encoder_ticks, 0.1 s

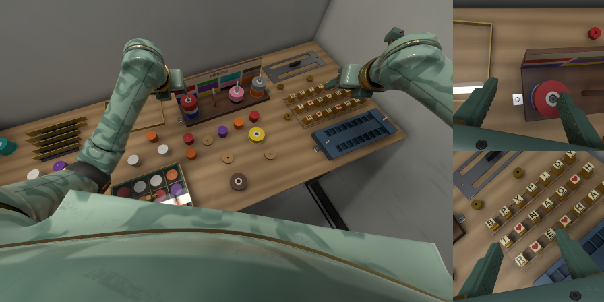R joints 58 52 -56 109 70 -90 -104, 563 -274 176, 57 1 -82, 1 -100 0, 65. L joints 28 21 -21 116 58 -130 -94, 509 238 138, 49 11 -86, 24 -97 1, 72. Torso joints 354. Base. Camera 122 8 568, 43 6 -90, 14 -99 0
2706,2637,1407,3288,2841,1025,865,65,2366,2287,1807,3370,2703,573,978,72,354,0,0,2048

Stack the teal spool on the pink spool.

2706,2637,1407,3287,2841,1026,865,65,2307,2344,1867,3408,2704,588,1000,72,354,0,0,2048
